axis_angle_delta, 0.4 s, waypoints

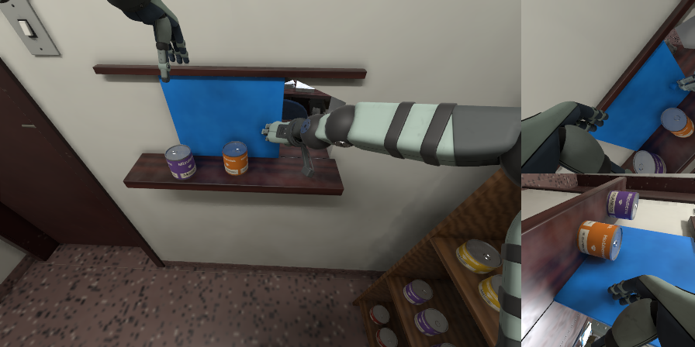R 642 -39 111, 71 -22 -67, 30 95 0, 81, tips 13 -10 103, 18 89 104, 4 89 105, -11 90 102. L 548 183 340, 0 0 -100, -100 0 0, 81, tips 13 10 103, 18 -89 104, 3 -89 105, -11 -90 102. Camera 136 3 476, 71 3 -70, 5 -100 0

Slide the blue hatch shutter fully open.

right position: 0.5 8.8 0.0; rotation: -0.03 -0.04 1.00 7.0; thumb: 0.0 0.0 0.0; middle: -0.1 0.4 -0.1
left position: 0.0 0.1 0.0
